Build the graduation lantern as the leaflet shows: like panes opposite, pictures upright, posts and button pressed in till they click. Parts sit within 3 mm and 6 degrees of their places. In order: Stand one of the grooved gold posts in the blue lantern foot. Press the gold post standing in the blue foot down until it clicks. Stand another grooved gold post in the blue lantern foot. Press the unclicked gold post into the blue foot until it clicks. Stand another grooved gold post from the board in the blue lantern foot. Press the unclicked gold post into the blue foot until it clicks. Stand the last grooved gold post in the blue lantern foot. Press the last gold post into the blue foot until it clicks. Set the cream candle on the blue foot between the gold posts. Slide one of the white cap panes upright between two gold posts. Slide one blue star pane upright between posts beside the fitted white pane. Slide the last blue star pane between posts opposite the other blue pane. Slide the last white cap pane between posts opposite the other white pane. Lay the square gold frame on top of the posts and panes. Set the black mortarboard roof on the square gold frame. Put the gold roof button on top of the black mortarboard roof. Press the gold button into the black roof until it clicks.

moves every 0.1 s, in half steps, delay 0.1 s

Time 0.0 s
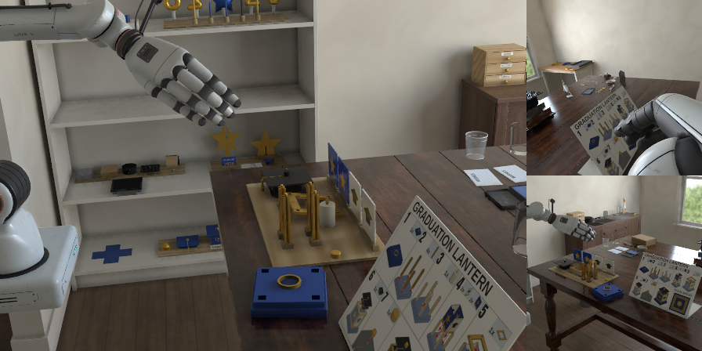C521 R473584585568571518538487408136t521485675i530648677m506649678r482650673l460647646e311555603

hold
B505500500
B518500500
B533500500
B545500500
B549501500
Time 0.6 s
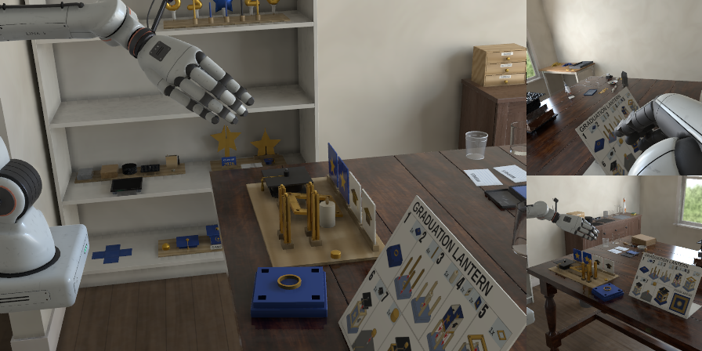C521 R485584587568571518538487408136t521484675i530648677m506649678r482650673l460647646e324555605

B544501500
B533500500
B517500500
hold
hold
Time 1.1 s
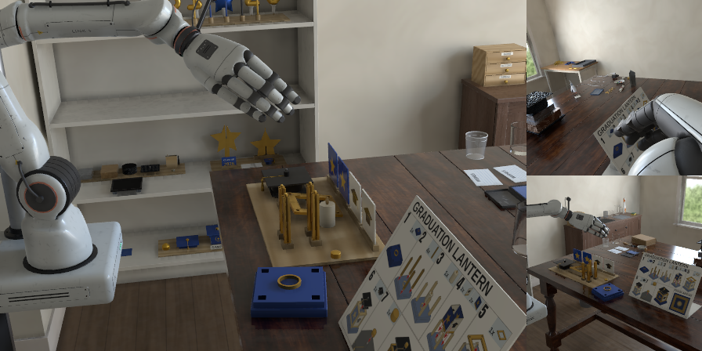C521 R501584590568571518538487408136t521484675i530648677m506649678r482650673l460647646e339556607

hold
hold
hold
hold
hold
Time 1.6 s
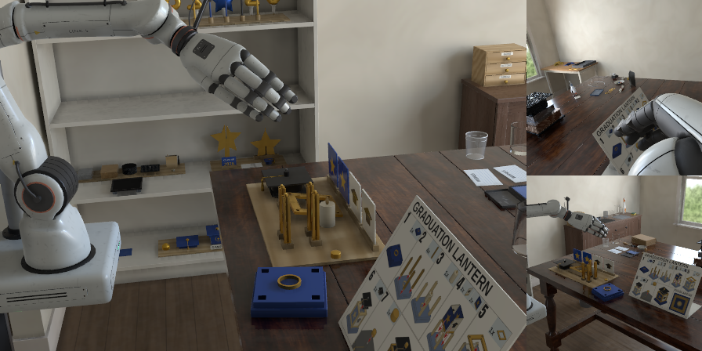C521 R500584589568571518538487408136t521484675i530648677m506649678r482650673l460647646e338555607

hold
Ri501500500r500495501
Ri502500500m501500500r500467498l502482507
Ri503500500m502500500r502419471l506440504
Rm503500500r503417436l510412472
Rr503448427l508432436
Rr501486452l503470440
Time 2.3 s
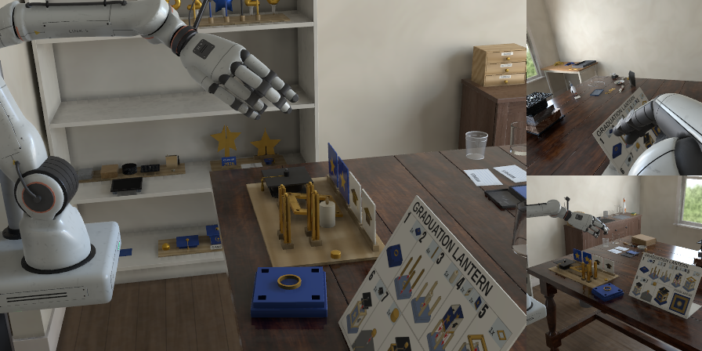C521 R500584589568571518538487408136t521484675i533648677m508649678r484561627l468567636e338555607

Ri501500500r501499482l501497469
Rr500501495l500501490
R501502502t500501500m500499500l501501496
R503508507498498504500l500501496
R507516518496498508500
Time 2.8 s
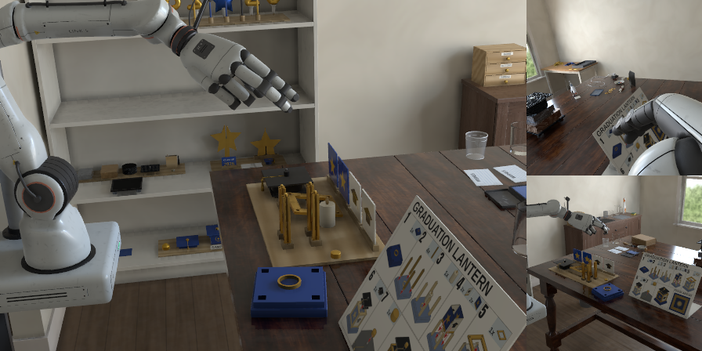C521 R500584590568571518538487408136t522485675i534648677m509649678r486557594l470555586e339555607

R513522528493498516500
R515528534489496524500t500508501i500493501m500496500
R519534539487494528500i500492501m500495500l501500500
R519536543484494528500t500510501i500490501m500492500
R520540548483490527500t500506500i500489500m500489500
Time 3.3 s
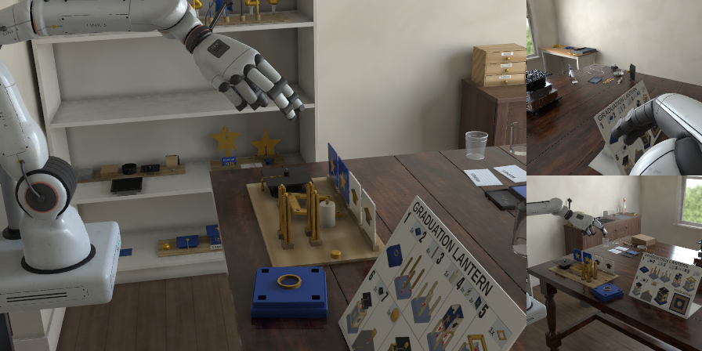C521 R503592598552585512543486411128t522493676i534641678m509644678r486557594l469555585e352551604

R523548554482486525500t500508500i500489500m500488500
R525556560483480521500t500511500i500490500m500488500
R526560564487476518500t500514500i500489500m500488500
R524562565487474518500t500513500i500489500m500488500
R524560565487474518500t500512500i500489500m500488500
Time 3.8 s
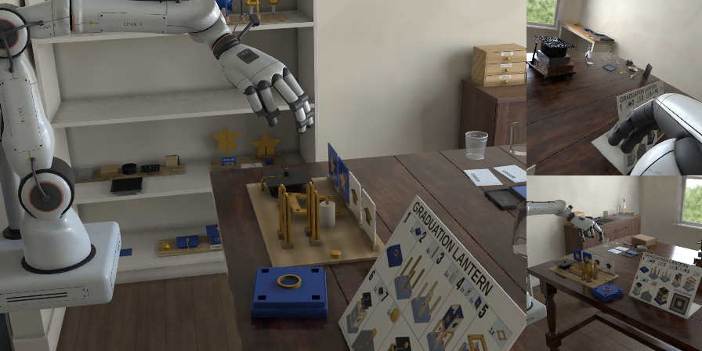C521 R509608614531595503561483422094t522509677i534623678m509626678r486557594l470555585e368549606

R522554559487478518500t500511500i500489500m500488500
R519548552485482520500t500510500i500488500m500488500
R517538543486486524500t500510500i500488500m500488500
R516530536486490527500t500509500i500487500m500488500
R517526530483492527500t500509500i500488500m500488500
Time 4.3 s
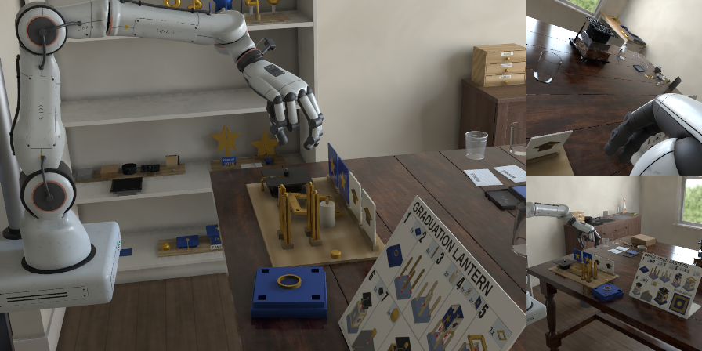C521 R514621628509599492576488436059t522525677i534605678m509606678r486557594l470555585e386551613

R514528530481494528500t500509500i500494500m500490500
R513528528481496528500t500509500i500496500m500495500
R514530530483496527500t500504499i500495499m500497499r500500499l500500499
R510536528483496524500t500499500i500498500m500499500l501500500
R508538522485496517500t500502500
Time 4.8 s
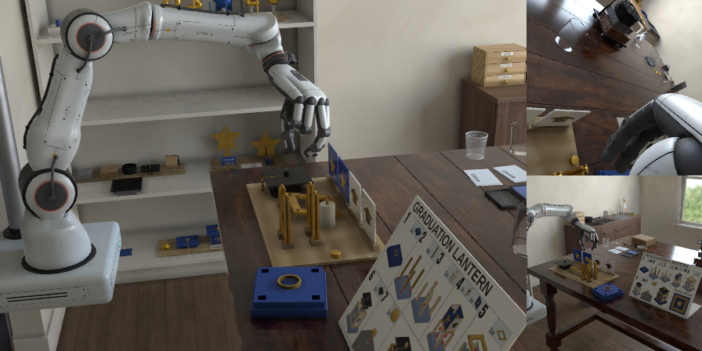C521 R517630636484596475581498441036t522537676i534593678m508595677r486557594l470555584e407558624

R504530512492496509500t501514497i499494498m500494498r500500498l501500498
R498522501t500500501i500501500m501500500r500500499l500500499
R497510497t499499500r500500501l500500501
Rm500503501
Rt500499500i500501500l500500501
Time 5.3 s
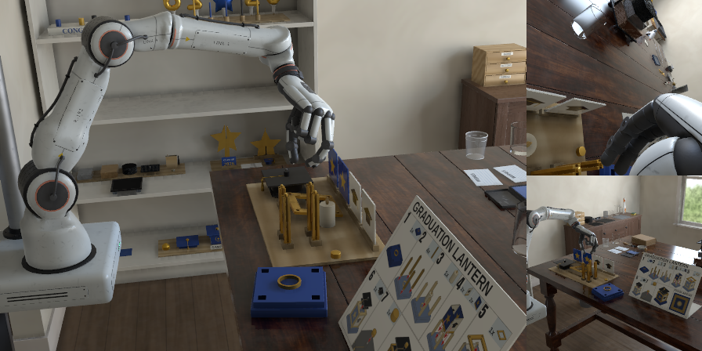C521 R518636638478593469582500443034t521539676i534594678m509594678r486557593l470555584e410561627

hold
R497498497
hold
R499508498
R503520500
R507542502499500498500
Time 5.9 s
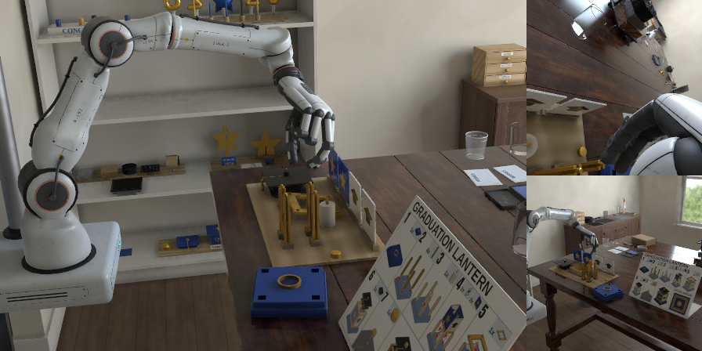C521 R518638638478593470582500443035t521538676i534594678m509594678r486557594l469555585e411561627

R508560504
R505566503499500498500
R503558500
R500546500t500501500
R499534498t500505499i500498499m500498499r500500498l501500498
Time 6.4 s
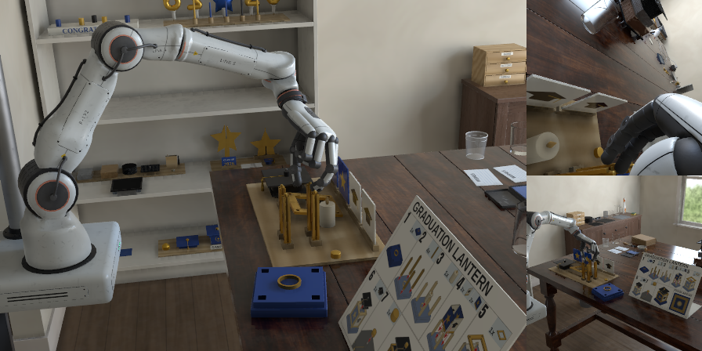C521 R520654639479593468582499442034t521538676i534594678m509594678r486557594l469555585e415564630

R499520498t500503500i500497500m500497500r500499500l501500500
Rt500503500i500499500m500499500r500500499l501500500
Rt501507499i499497500m500497500r500501497l500501497
Rt500501500i500498500m500498500r500500501l500500501
Rt500502501i500496501m500496501r500500501l500500501
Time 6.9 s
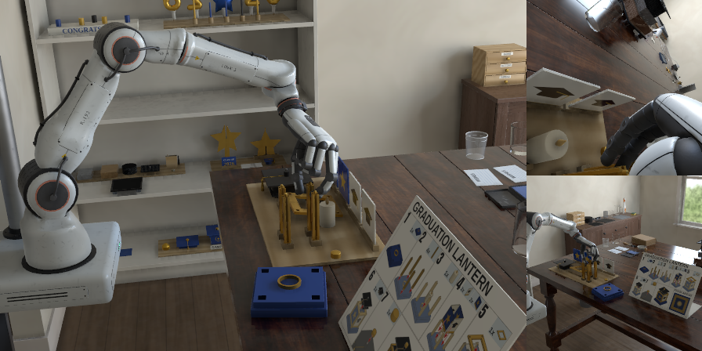C521 R520657639479593469582499443024t522545675i533590678m509590677r486558592l470556583e416565630

Rt499500501m500496501
Rt499502500i500495500m500496500
Rt500504500i500493500m500494500
Rt500504500i500494500m500495500
Rt500504500i500494500m500495500
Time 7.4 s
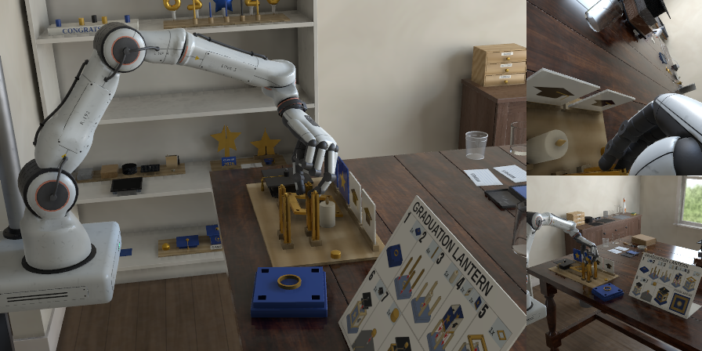C521 R520657639479593469582499443014t522548677i534583679m509583678r486557594l470555585e416565630

Rt500504500i500493499m500494499
Rt500502499i500497499m500498499
Rt501508497i499496498m500497498r500500498l501500498
Rt501515495i499495497m500496497r500500496l501501496
Rt501515496m500495498r500500496
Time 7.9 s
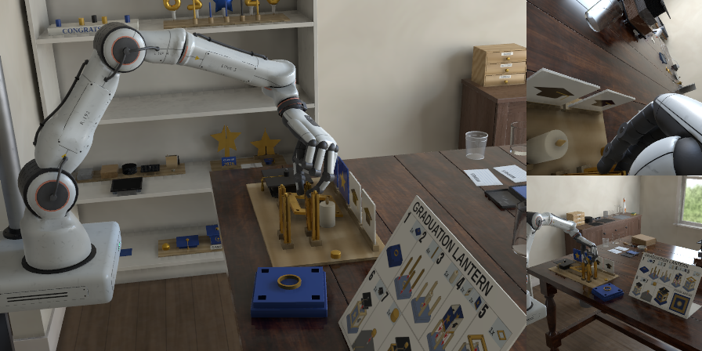C521 R520657639479593469582499443010t522549676i534580678m509581677r486557592l470556583e416565630

Rt501510498i499495499m500496499r500500496l501501496
R497488497t501508498r500500496l501501497
R499476498m500495498r500501496l501501497
R499468498r500501496l500501497
R497468500t501509497r500501496l500501497
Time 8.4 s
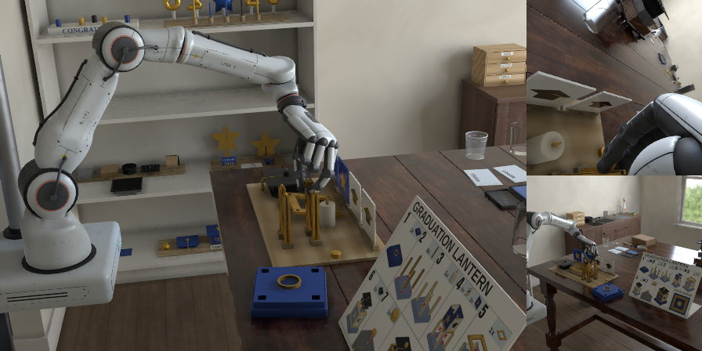C521 R520653639479593469582499442010t522550676i534580678m509581678r486558586l470558577e415564630

R499478498t501511497i499495498r500501496l500501497
R499490498t501513496i498494497m499494497r499501496l500501497
Rt501514496i498493497l500501497
Rr499502498
Rt502514496m500493497
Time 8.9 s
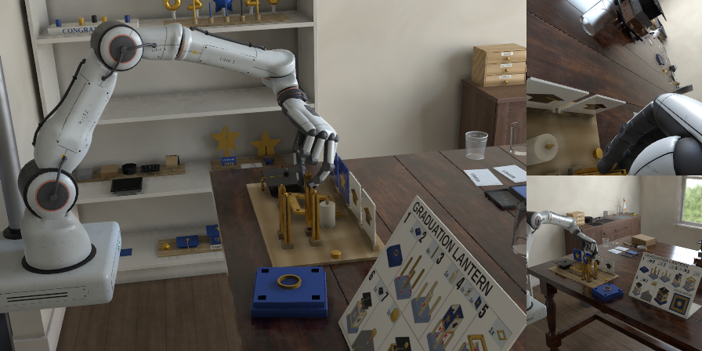C521 R520651639479593469582499443009t521550676i533579678m509581678r486559580l469559573e414564629

Rr500502499
R497498497
R496496495
hold
hold
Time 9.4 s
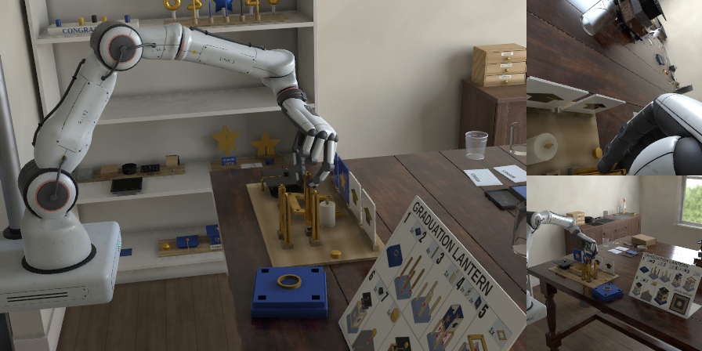C521 R520650639479593469582499443009t521550676i533579678m509581678r486561580l469559572e414563629

hold
R497484497500500497500
R496468495502500496500
R495448494506500488500
R494434489511500478500
R490426485514500473500
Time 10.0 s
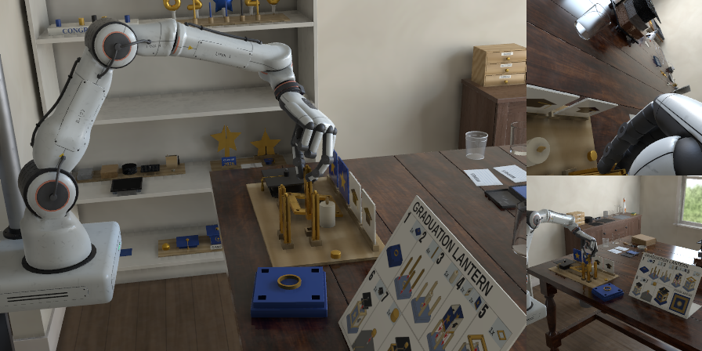C521 R520642639486595471582495443009t521550676i533579678m509581678r486561580l469559572e407559625

R490430478517500471500
R491434469519500469500
R490440462519500469500
R489440445519502469500
R488446425514504473500
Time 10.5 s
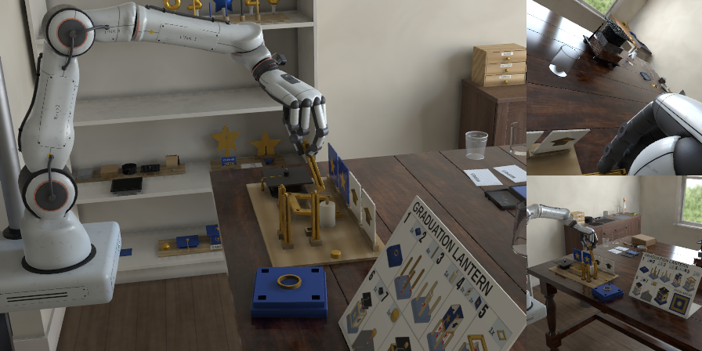C521 R519625632514598488578481441009t521550676i533579678m509581678r486561580l469559572e386551613

R490468408506508482500
R491490397500510490500
R493512395496512495500
R493526398495514497500
R493538398493514498500
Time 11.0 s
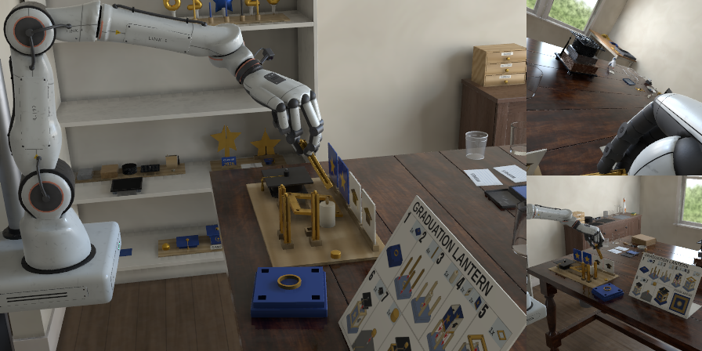C521 R517621606525596490571474434009t521550676i533579678m509581678r486561580l469559572e375549608

R494540403493514501500
R494540410486516508500
R498538417480518516500
R501536428476518522500
R501534435475516523500
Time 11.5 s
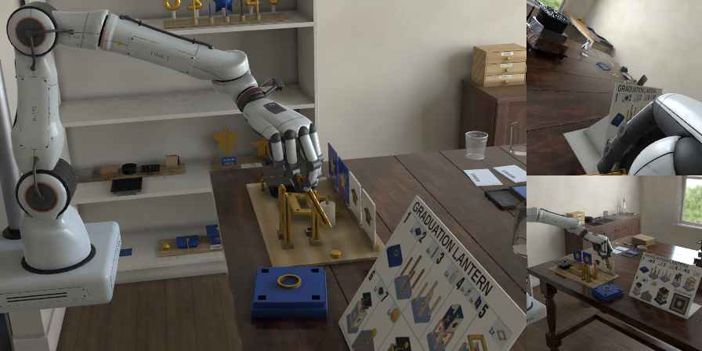C521 R516632580516596477563472427009t521550676i533579678m509581678r486561580l469559572e384550608

R502534432475516523500
R502536432476516522500
R501542440481514518500
R500544452488510510500
R499538473493504503500
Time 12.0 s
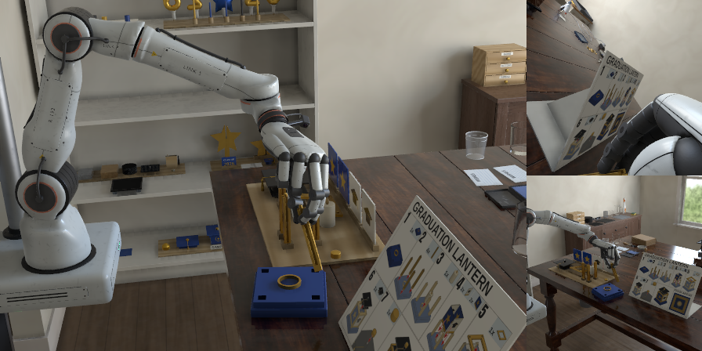C521 R515642562493591459558470424009t521550676i533579678m509581678r486561580l469559572e401554608

R495530491
R497514500
R498502501t502510497i499496499m499494498
hold
hold
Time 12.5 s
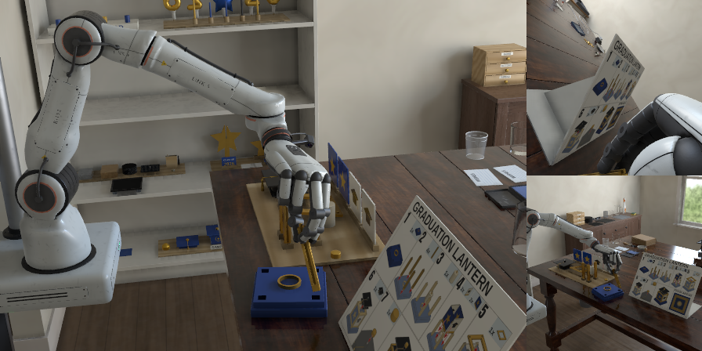C521 R515648560492590457558469424009t522550676i534580678m509581678r486561580l469559572e403555608

Ri499495498
hold
hold
R498498501
hold
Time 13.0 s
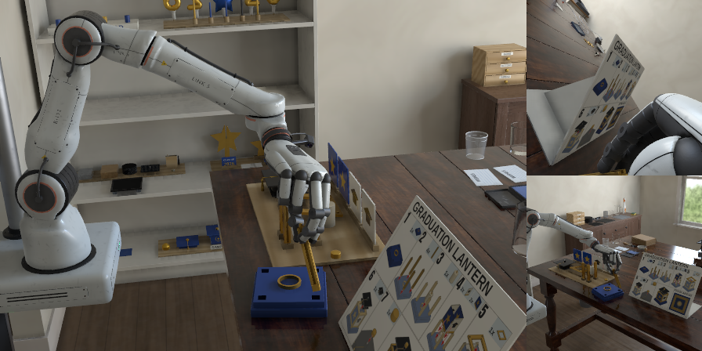C521 R515648560492590457558469424009t522550676i534580678m508581678r486561580l469559572e403555608

hold
R497498500
hold
R497504500498496501500
R496514501496490501500
R493518501497490500500
